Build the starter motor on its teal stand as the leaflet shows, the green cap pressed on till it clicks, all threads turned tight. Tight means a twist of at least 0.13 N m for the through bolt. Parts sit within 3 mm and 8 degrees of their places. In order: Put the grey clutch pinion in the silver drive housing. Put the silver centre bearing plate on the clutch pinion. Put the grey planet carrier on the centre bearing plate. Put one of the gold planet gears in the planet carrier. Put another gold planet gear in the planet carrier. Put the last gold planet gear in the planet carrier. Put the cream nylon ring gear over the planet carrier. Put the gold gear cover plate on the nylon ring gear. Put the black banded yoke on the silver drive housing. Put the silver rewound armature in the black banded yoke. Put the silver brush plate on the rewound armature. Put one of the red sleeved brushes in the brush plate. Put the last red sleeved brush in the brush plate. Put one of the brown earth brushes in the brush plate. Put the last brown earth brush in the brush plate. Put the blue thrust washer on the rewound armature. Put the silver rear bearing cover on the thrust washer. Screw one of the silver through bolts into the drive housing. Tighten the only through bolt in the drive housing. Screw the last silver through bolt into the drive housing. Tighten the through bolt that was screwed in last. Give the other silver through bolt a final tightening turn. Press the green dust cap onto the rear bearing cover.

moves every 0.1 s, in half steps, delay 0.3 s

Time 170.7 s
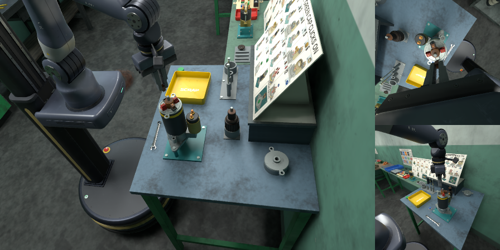C549 R469632403500600499417500444009e398538435

hold
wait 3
R501500499
hold
R499500499
hold
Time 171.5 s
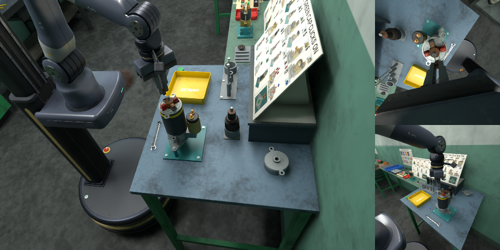C549 R468636404500600500417500444009e399538435

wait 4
R500502500
R500506500
R499508499
R499510499
R500510500
R499510501
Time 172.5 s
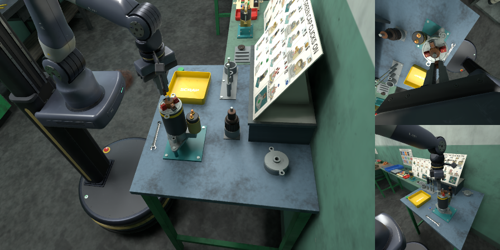C549 R468637404500600500417500444009e400539435

R497510500
R499510499
R500508500501500499500
R500508500
R499510499
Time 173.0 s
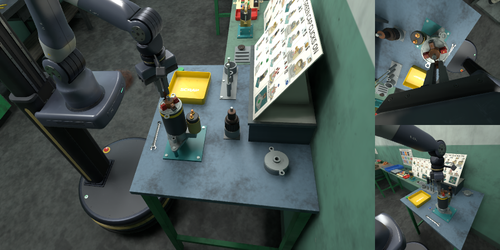C549 R468640404500600500417500444009e401539434

R497510500
R499510501
R500510500
R500510500
R499508499
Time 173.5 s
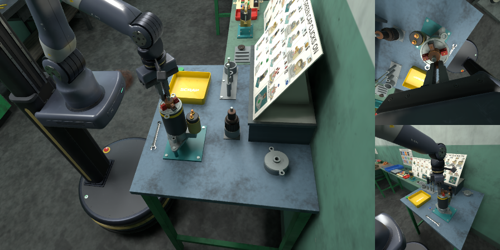C549 R468642403500600500417500444009e402539434

R499506499
R499500499
hold
hold
hold
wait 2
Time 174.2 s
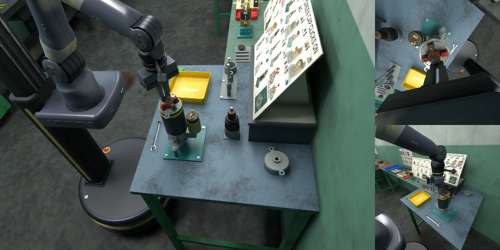C549 R468644403500600500417500444009e403540433

R499500501500500500507
hold
hold
R499498499
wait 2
R500488500
R500472500
R499452501
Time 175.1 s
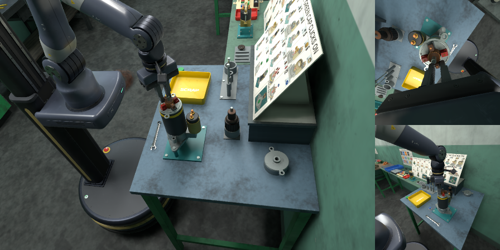C549 R468644404500600500417500444016e403540433

R497440503
R497450511
R499474524499500501520
R501500542
R500522558
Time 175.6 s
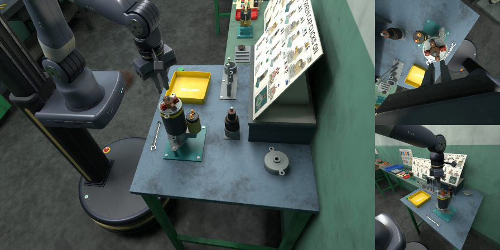C549 R468633404500600500417500444016e399538435

R500546566
R500566566
R500582558
R500592544501498499500
R499598530
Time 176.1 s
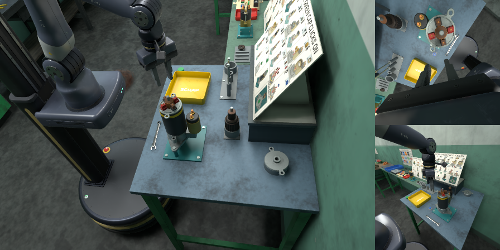C549 R468639418500600499417499444036e397538439

R499602518
R500602508
R500600503
R497590500
R497582500
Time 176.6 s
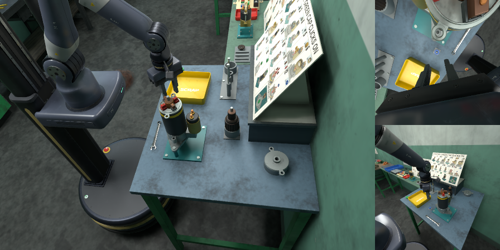C549 R469662428500600499417499444036e411542439

R499558499
R499534499
R499514499
hold
hold
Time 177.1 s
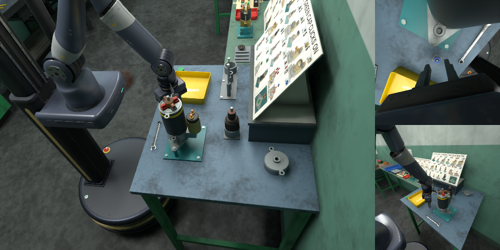C549 R469687428500600500417500444036e429552435

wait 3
R499506501
R499514501
R500524503501500501500
R500530503
R499526501
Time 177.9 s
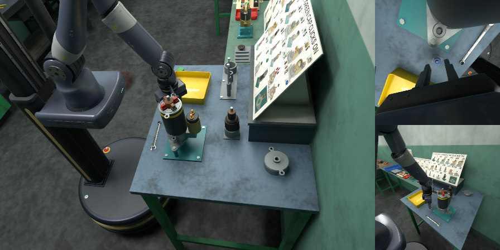C549 R469688428500600500417500444036e431554435

R499516501
R499508499
R499502499
hold
R499498501501500499481
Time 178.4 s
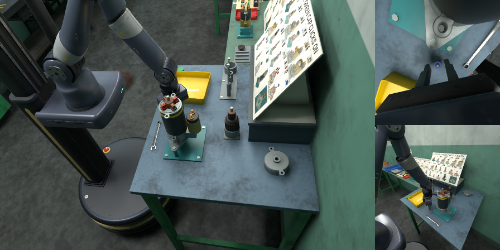C549 R469695429499600500417499444036e436558434

hold
R499500499
hold
hold
hold
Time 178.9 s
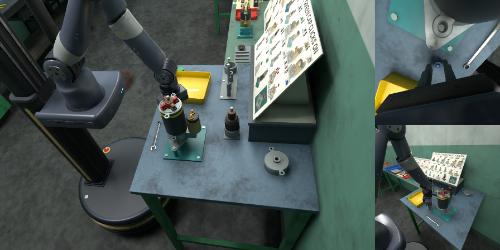C549 R469695429500600501417500444025e436558434

R499500499500500500495
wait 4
R499486501
R499470501500498500500
R497442500500492500500
R499418499500486500500
R499402499500482500500
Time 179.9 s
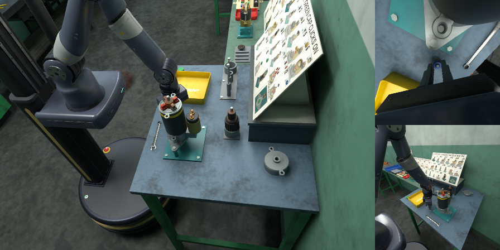C549 R469694429500600501417500444021e436557434

R499394499499480501500
R498390496499478501500
R500390492500478500500
R502394477500480500500
R503398465501480501500
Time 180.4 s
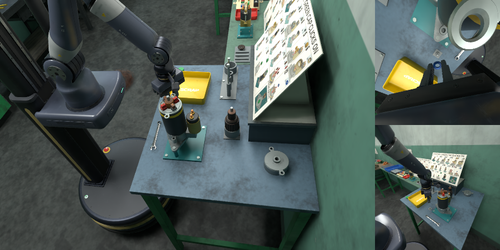C549 R469672429500600500425500433021e418545438

R505404452500480503500
R506410439499480501500
R507424423500478500500
R508442411500478500500
R508468416499482501500
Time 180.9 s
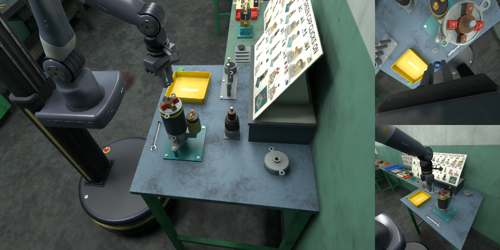C549 R469643422500600500440500420021e400538439

R507494432499488501500
R505512457500492500500
R501522479
R500514494
R499504499
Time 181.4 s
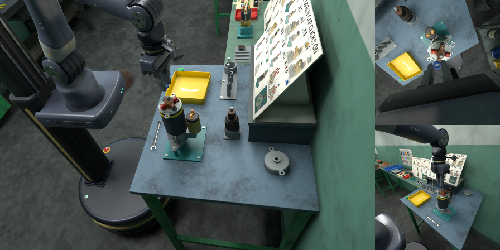C549 R472630401500600500455500411021e401539434

hold
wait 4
R500502500
R499506501
R499508501
R499508501
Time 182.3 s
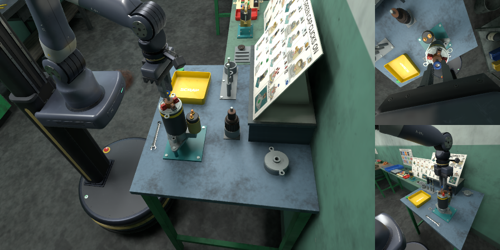C549 R472633398500600500456500410021e403540432

R499510501
R497510500
R499508499
R500508500
R500510500
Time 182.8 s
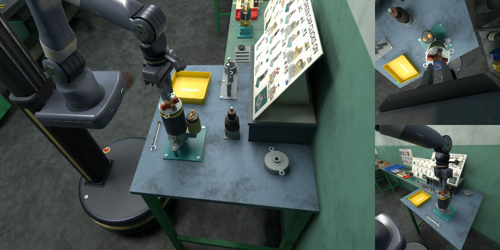C549 R472636398500600500456500410021e403540432

R497510500
R497510500
R500508500
R500508500
R499510499
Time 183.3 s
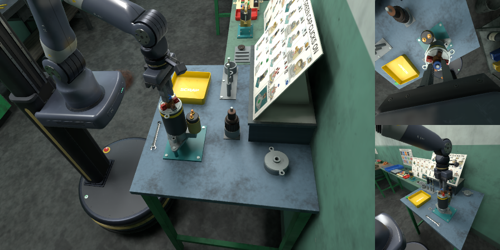C549 R472639398500600500456500410021e404540432

R497510500
R499508501
R500500500
R499500499
hold
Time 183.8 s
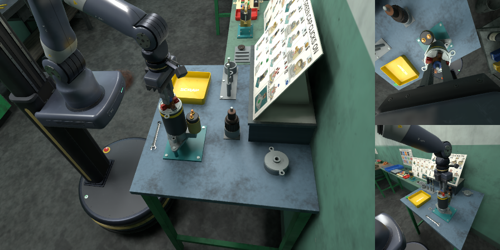C549 R472641398500600500456500410021e405541431

hold
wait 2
R499500501500500500510
R499500501499500499509
hold
R499498499500500500500
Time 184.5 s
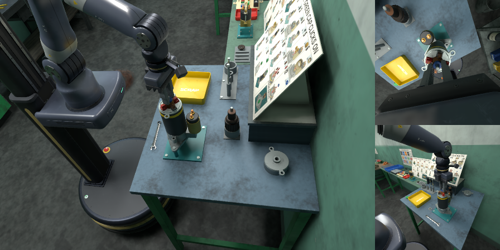C549 R472641398500600500456500410021e405541431

hold
hold
hold
R500490500
R500480500
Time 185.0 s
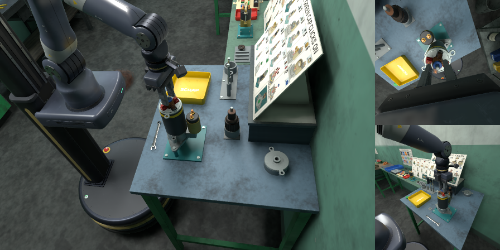C549 R472641398500600500456500410030e405541431

R497464500
R497456500
R499462499
R500474500
hold
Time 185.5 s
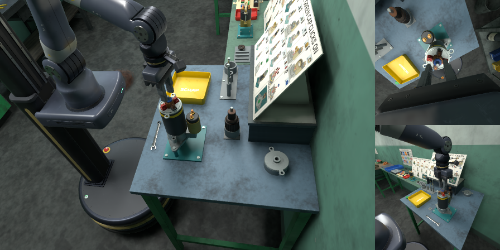C549 R472635398500600500456500410030e403540432

R500496500
hold
hold
R497500500
B506494500
B517483500
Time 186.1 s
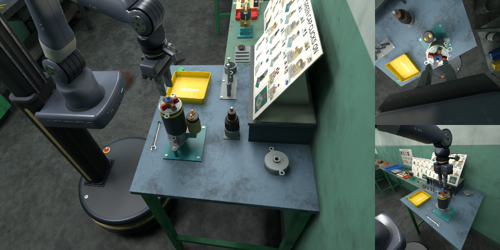C549 R472630398500600500456500410030e401539433

B528472500
R504502493 B535466500
B537464500
B533467500
B525475500
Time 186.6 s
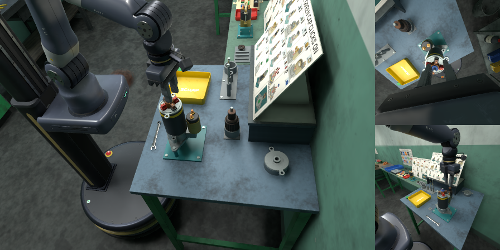C549 R478630388500600500456500410030e406539425

B515485500
hold
hold
hold
hold
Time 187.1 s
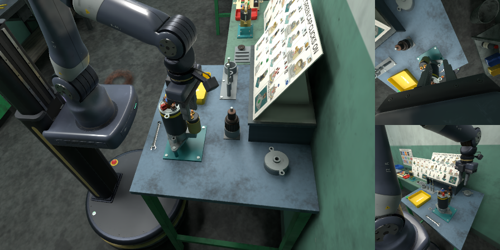C549 R490631372500600500457500410030e419539407

hold
hold
R507506498500498500508
R520516497
R541530495500496500500
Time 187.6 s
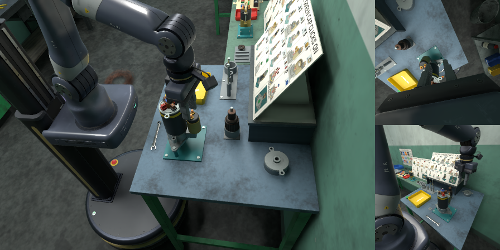C549 R489630373500600500456500410030e419539407

R559542490500492500500
R572552489500490500500
R578558488500490500500
R582560490500490500500
R583560488500490497500
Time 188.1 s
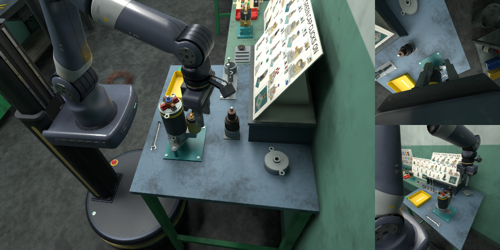C549 R500638371500600500461500408038e428543404

R583560488500490497500
R582560487499490499500
R582560487499490499500
R583560488501490499500
R583560488501490499500
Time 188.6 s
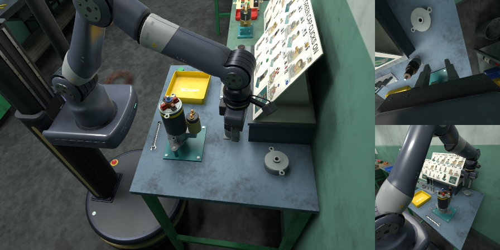C549 R523655368499600500470500405038e450557397

R580560488499490499500
R572558489499492499500
R558552492500494497500
R535542495500496497500
R514528497
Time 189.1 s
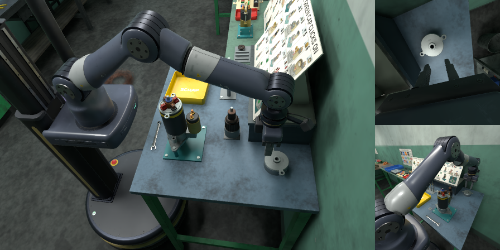C549 R545672365499600500479500402038e469581392

R503512497
hold
hold
hold
hold
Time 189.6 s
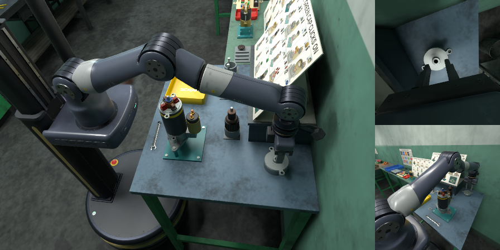C549 R552681364500600500481500402038e475596390

R499500501
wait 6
R499504501
R499514501
R499526504
R500532506
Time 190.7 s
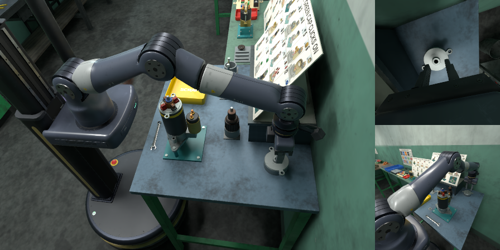C549 R552681364500600500481500402038e475596391

R499528504
R499518501
R500508500
hold
R497498500
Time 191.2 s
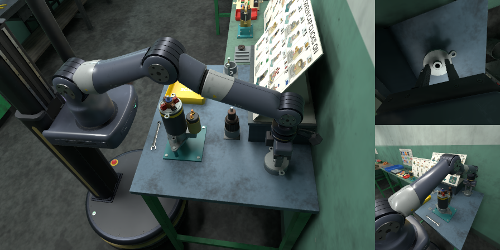C549 R552688365500600500481500402038e477599391

R497498500500500500478
hold
hold
hold
hold
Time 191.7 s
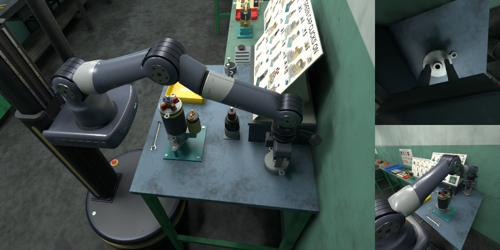C549 R552689365500600500481500402032e477600391

hold
R497500500500500500493
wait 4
R497488500
R494472500500502500500
R482446502500504500500
R463430504500508500500
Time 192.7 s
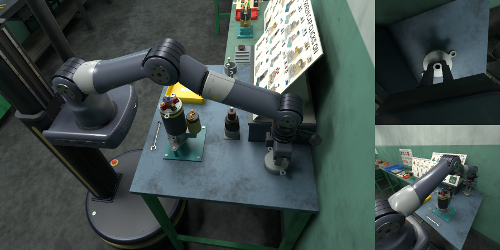C549 R552689365500600500481500402022e477600391

R442422506500510500500
R429424507500510500500
R425424509500510500500
R424424510500510500500
R422424509501510501500
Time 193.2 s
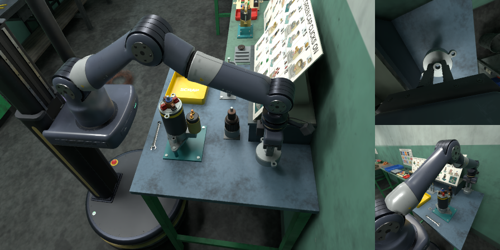C549 R543673366500600500475500403022e470584392

R422424509500510503500
R422424509500510503500
R424424510500510500500
R422424509500510500500
R424426507501510501500
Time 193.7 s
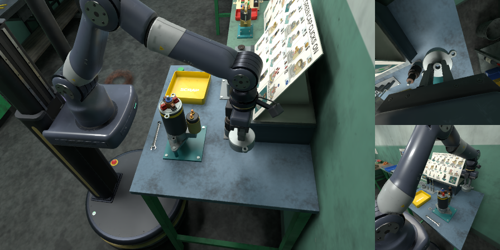C549 R523653368500600500466500406022e453560396

R424424507501510501500
R425426509500510500500
R429430510499510501500
R439440506499510501500
R458456504
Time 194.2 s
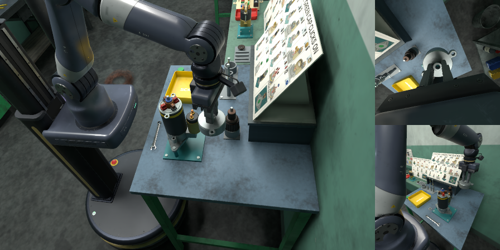C549 R502633370500600500457500410022e432545403

R473472502501502501500
R489486500501502501500
hold
hold
hold
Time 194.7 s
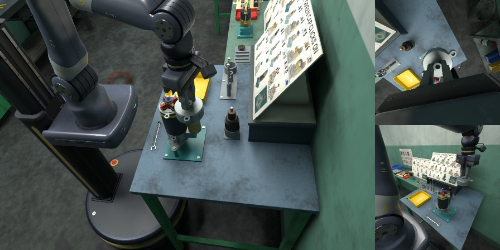C549 R490621372500600500452500413022e417539408

B499501500
B494507500
B483517500
B472527500
B466534500
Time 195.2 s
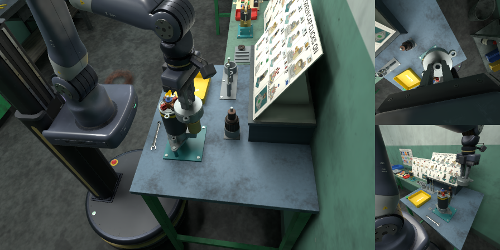C549 R490621372499600500451500413022e417539408

B464537500
B467534500
B474526500
B485515500
hold
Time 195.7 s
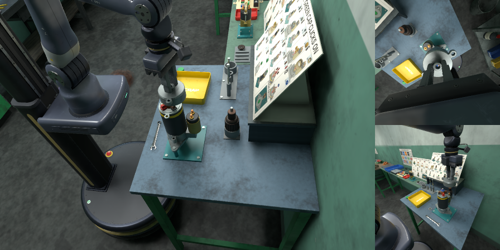C549 R477621392500600500451500413022e405539426

hold
hold
hold
hold
hold
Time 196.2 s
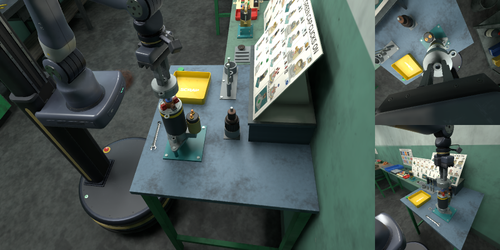C549 R473621398499600500451500413022e400539434

hold
R497506500
R496516502
R496520502
R496518502
R497510500
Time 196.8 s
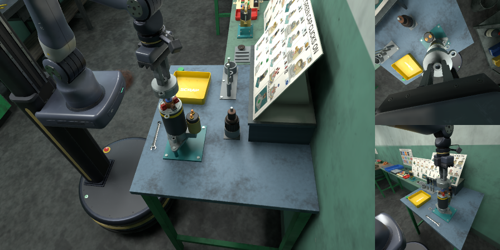C549 R472621398500600500451500413022e400539434

hold
hold
hold
hold
hold
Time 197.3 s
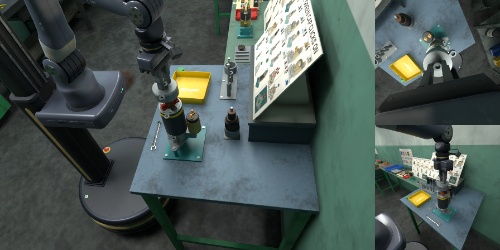C549 R472625398499600500451500413022e400539434

hold
R500506500500508497500
R501518501500516497500
R499532501500512500500
R499542501
R499538501
R500528500
R499520499
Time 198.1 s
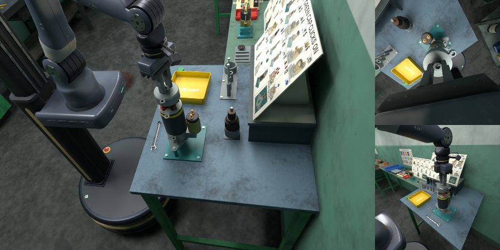C549 R472629398500600500445500417022e401539433

R499514499
R499506499
hold
hold
R499500501500500500510
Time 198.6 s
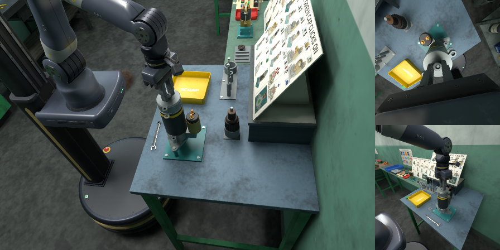C549 R472638398500600500445500417022e404540432

R499500501500500500509
hold
hold
hold
hold
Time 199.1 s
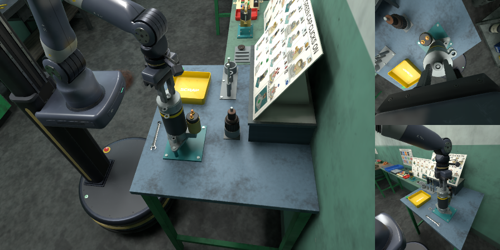C549 R472638398500600500445500417031e404540432

R499486499
R501472501
R513462515499496499500
R529464530500490500493
R551478551500486500500
R568498568500484500500
R574512576500484500500
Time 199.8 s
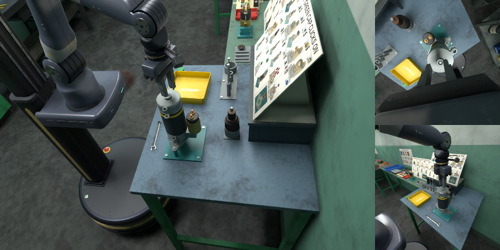C549 R474632401501600500447500415031e403540433

R575520578501484499500
R574524576501484499500
R572526575501484499500
R572528575501482499500
R572528575500482500500
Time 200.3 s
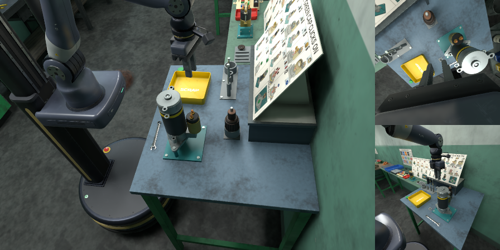C549 R493633420500600500460500408024e414543437

R572528575500484500500
R571528573501484499500
R565530568501486499500
R556530557500488497500
R535530536500492497500
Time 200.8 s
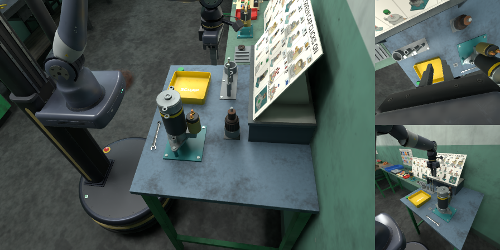C549 R513641441499600500475500403024e431553443

R515526517
R503514503
hold
hold
hold
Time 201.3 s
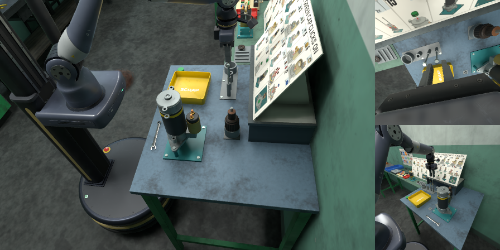C549 R524649452500600500482500402024e443563448

hold
hold
R496496499
hold
hold
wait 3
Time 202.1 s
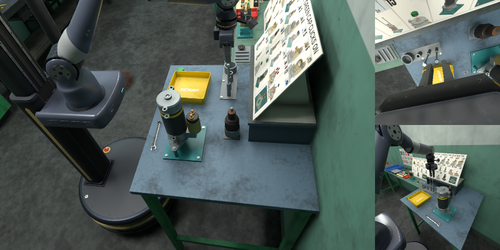C549 R524649452501600500482500402024e443563448

hold
R499504499
R497512500
R496524502501502501500
R497530503
R499528501
R497516500
R496506499
hold
